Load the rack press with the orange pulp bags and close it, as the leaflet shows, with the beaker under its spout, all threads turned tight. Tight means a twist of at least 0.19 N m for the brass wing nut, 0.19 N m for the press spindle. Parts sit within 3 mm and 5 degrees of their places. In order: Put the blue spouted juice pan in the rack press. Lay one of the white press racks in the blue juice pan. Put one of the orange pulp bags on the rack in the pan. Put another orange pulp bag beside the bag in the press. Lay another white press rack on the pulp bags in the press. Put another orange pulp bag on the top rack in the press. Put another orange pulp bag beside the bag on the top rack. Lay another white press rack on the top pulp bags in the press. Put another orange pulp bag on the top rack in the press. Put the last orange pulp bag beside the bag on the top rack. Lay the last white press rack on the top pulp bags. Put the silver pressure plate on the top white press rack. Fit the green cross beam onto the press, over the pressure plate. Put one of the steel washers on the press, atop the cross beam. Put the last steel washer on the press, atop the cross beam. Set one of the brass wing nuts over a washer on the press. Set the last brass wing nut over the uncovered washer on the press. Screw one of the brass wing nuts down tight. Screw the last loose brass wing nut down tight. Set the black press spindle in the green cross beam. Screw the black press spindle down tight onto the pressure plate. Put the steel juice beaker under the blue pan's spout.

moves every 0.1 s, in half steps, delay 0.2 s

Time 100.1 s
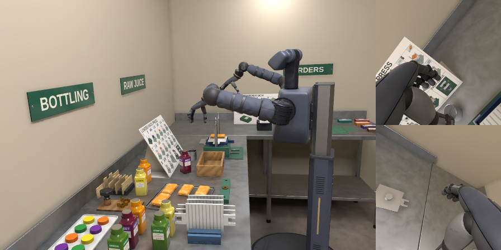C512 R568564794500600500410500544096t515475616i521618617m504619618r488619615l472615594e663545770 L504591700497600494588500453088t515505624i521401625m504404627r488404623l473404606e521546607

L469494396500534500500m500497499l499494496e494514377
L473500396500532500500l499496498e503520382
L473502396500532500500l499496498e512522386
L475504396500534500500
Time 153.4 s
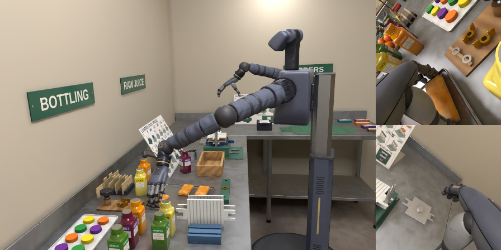C512 R563564760500600500402500519096t515476616i521618617m504618618r487619614l473614595e664534772 L455644544506600498537500593096t515510623i521395624m504394625r488399621l472399604e531559548

Lt500489503
Lt500487503i500507502m500508500l500501501
Lt500488503l500502501
hold
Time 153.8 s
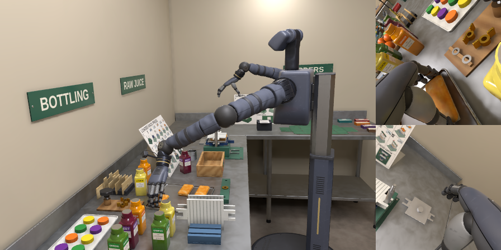C512 R563564760500600500402500519096t515476616i521618617m504618618r487619614l473614595e664534772 L455644543506600498537500593096t515509624i521396625m504395625r488399622l472400605e531559548

L501500502
hold
L501500502498500499500
hold
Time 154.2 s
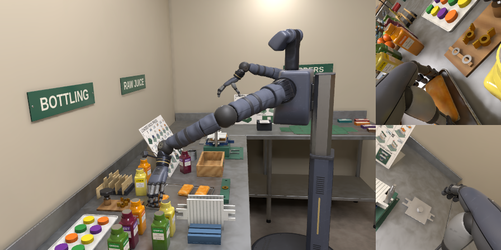C512 R563564760500600500402500519096t515476616i521618617m504618618r487619614l473614595e664534772 L455644543506600498537499593096t515508624i521397625m504395625r488399622l472404607e531558547

hold
R506500544500510500500 L500488500m500502501
R514500586500520500500 L500470500e504480489
R518502606498524499500 L503438505500504500500e508464475
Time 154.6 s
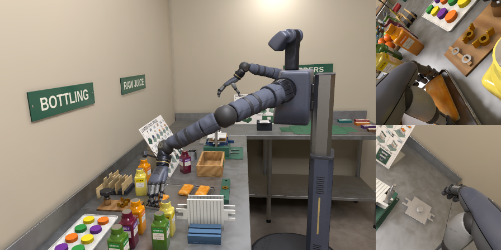C512 R563564761500600500402500520096t515476616i521618617m504618618r487619614l473614595e664534772 L456644544507600497537500593095t515508624i521397625m504399625r488399622l472404607e531559548

R520502606500524500500 L506412514500508500500e515456465
R518500606500522500500 L512404531500512500500e519460464
R515498596502520501500 L515408548500516500500e514464473
R509500559502514501500 L518418564500518500500
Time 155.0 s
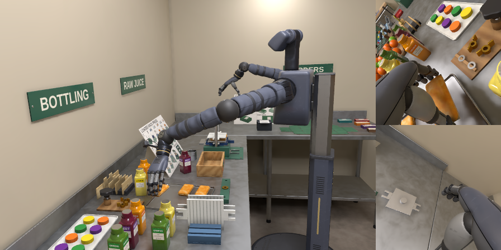C512 R567564783500600499407501537096t515476616i521618617m504618618r487619614l473614595e667535772 L456630546506600497541500591095t515508624i521397625m504398626r488399622l472404606e533552543

L518428577500518500500t499490502m500503500
R499500502 L520434584501518498500
L519440587501520498500
L519444589501520498500
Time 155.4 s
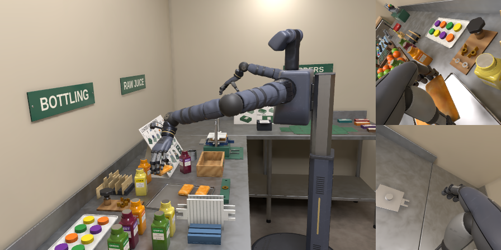C512 R569564794500600500410500544096t515476616i521618617m504618618r487619614l473614595e667535772 L461611563506600496554500584095t515508624i521397625m504399625r488399622l472404606e535545538

L520448592500520500500
L519450596500518500500e477480527
L518454598501518498500
L518456600501518498500
